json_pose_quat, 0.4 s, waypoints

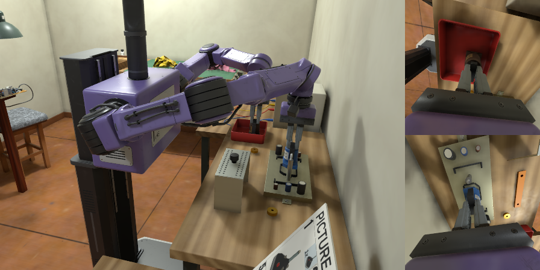R 537 21 933, 0 0 -100, -100 0 0, 13. L 397 286 897, 0 0 -100, 100 1 0, 13. Base. Camera 492 -858 1329, -24 88 -41, 96 27 1
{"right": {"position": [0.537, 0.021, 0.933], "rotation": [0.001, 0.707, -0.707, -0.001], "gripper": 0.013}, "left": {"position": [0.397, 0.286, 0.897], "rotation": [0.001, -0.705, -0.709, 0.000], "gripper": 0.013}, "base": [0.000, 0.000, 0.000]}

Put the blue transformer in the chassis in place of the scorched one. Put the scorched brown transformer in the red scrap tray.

{"right": {"position": [0.536, 0.020, 0.930], "rotation": [-0.003, 0.710, -0.704, -0.001], "gripper": 0.000}, "left": {"position": [0.396, 0.287, 0.896], "gripper": 0.042}}
